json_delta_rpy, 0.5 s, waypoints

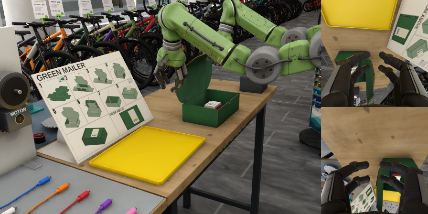R 610 -201 1000, 22 26 -94, -97 13 -19, 20, tips 19 -18 131, 18 19 131, -18 18 131, -18 -18 131. L 612 198 1014, 21 -27 -94, 98 9 19, 19, tips 19 18 147, 18 -18 146, -18 -18 147, -18 18 146. Base. Camera 51 1203 1341, 49 -81 -34, -86 -50 -4

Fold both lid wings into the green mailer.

{"right": {"position": {"x": -1.0, "y": 22.2, "z": -1.2}, "rotation": {"roll": -0.2, "pitch": -0.5, "yaw": 0.4}, "thumb": {"thumb_x": 0.0, "thumb_y": -0.2, "thumb_z": 0.3}, "index": {"index_x": 0.0, "index_y": 0.2, "index_z": -0.7}, "middle": {"middle_x": 0.0, "middle_y": -0.1, "middle_z": 0.1}, "ring": {"ring_x": 0.0, "ring_y": 0.1, "ring_z": 0.1}}, "left": {"position": {"x": 1.7, "y": -27.6, "z": -1.8}, "rotation": {"roll": -0.2, "pitch": -0.3, "yaw": -1.8}, "grip": 0.16, "thumb": {"thumb_x": 0.0, "thumb_y": 0.1, "thumb_z": 0.0}, "index": {"index_x": 0.0, "index_y": -0.1, "index_z": 0.0}, "middle": {"middle_x": 0.0, "middle_y": -0.5, "middle_z": 0.6}, "ring": {"ring_x": 0.0, "ring_y": 0.5, "ring_z": 0.0}}, "base": {"forward": 0.0, "left": 0.1, "turn_left": 0.0}}
